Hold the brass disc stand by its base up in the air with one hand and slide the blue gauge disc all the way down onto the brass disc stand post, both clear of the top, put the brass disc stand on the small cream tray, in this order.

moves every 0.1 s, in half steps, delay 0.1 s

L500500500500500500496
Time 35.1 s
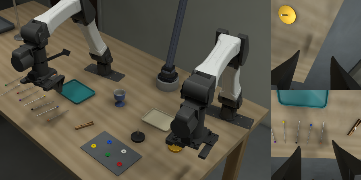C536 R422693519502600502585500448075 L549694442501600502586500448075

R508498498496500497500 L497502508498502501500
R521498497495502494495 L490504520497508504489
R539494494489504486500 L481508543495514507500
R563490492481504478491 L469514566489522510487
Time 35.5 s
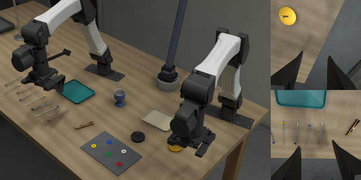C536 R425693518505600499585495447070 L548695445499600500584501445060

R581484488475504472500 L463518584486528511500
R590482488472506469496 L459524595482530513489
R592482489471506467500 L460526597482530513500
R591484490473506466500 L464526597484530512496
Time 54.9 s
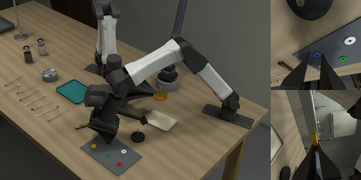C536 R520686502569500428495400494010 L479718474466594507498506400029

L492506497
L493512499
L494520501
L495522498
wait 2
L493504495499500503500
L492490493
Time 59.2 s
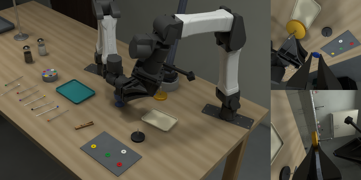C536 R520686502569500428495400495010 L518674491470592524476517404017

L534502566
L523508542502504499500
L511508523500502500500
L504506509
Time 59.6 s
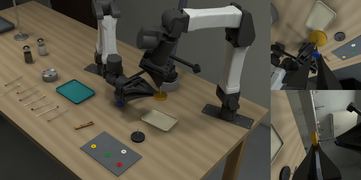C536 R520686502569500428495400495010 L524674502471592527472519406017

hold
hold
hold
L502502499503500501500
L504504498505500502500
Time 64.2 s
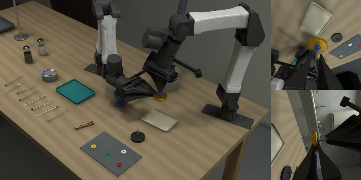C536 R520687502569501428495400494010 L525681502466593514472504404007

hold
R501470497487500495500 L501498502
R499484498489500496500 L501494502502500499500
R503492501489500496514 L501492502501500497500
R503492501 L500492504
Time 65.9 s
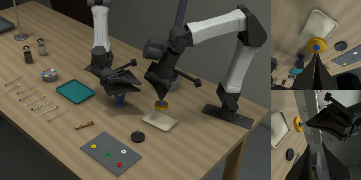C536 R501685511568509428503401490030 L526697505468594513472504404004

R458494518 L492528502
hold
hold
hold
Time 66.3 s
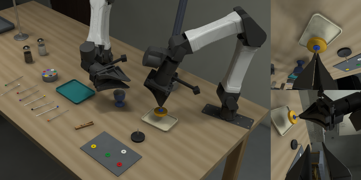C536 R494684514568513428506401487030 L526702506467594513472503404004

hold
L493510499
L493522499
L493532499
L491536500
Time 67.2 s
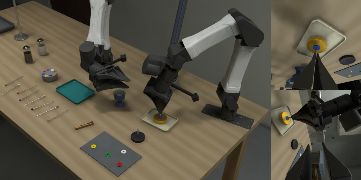C536 R494684514568513428505401487030 L526711506468594513472504404004

hold
hold
L492512497500500504512
hold
hold
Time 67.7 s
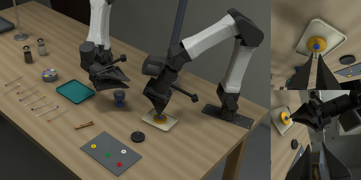C536 R494684514568513428505401487030 L525711506465593512472503404016

hold
L505510502499500498509
L503496501500500500500
L500480500499500503511
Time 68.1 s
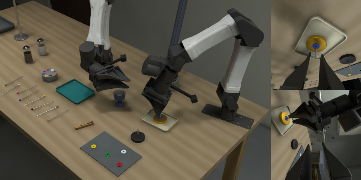C536 R494684514568513428505401487030 L525711506465593512472502404025

L500456500
L497432499499500503514
L496414500
L497408499499500503505
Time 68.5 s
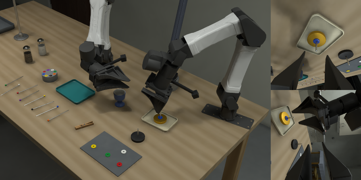C536 R494684514568513428505401487030 L525702506465593512472502404050

L501420502
L501438502500500500500
L501462502
L500480500
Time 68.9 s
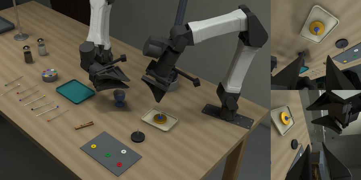C536 R494684514568513428505401487030 L525691506465593512472502404055

hold
hold
hold
hold
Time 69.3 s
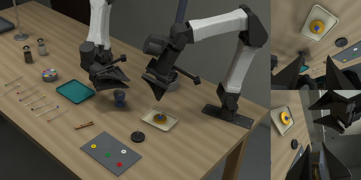C536 R494684514568513428505401487030 L525691506465593512472502404055

hold
hold
hold
hold
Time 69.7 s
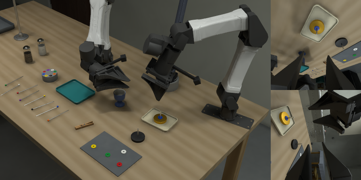C536 R494684514568513428505401487030 L525691506465593512472502404055

done
